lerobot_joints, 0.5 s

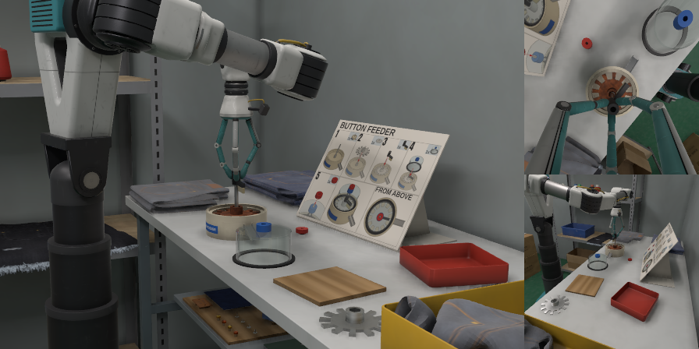R joints 74 4 -79 76 -108 95 78, 488 147 150, 0 0 -100, -99 15 0, 15, tips 0 -12 198, 13 8 199, -12 7 199. Torso joints 434. Base. Camera -540 -1317 467, 59 79 -17, 80 -60 0
{"j1.pos": 74.0, "j2.pos": 4.0, "j3.pos": -79.0, "j4.pos": 76.2, "j5.pos": -108.5, "j6.pos": 95.1, "j7.pos": 78.3, "grip.pos": 9, "thumb_x.pos": 0.0, "thumb_y.pos": -12.1, "thumb_z.pos": 198.3, "index_x.pos": 13.1, "index_y.pos": 7.6, "index_z.pos": 199.3, "middle_x.pos": -12.5, "middle_y.pos": 7.2, "middle_z.pos": 199.0, "t1.pos": 433.5, "forward.pos": 0.0, "left.pos": 0.0, "turn_left.pos": 0.0}

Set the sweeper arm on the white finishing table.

{"j1.pos": 80.6, "j2.pos": 11.0, "j3.pos": -79.8, "j4.pos": 80.1, "j5.pos": -105.6, "j6.pos": 101.0, "j7.pos": 60.8, "grip.pos": 0, "thumb_x.pos": 0.0, "thumb_y.pos": 1.6, "thumb_z.pos": 193.3, "index_x.pos": -8.0, "index_y.pos": -4.5, "index_z.pos": 190.3, "middle_x.pos": 8.3, "middle_y.pos": -2.2, "middle_z.pos": 191.0, "t1.pos": 433.5, "forward.pos": -0.1, "left.pos": 0.0, "turn_left.pos": 0.0}
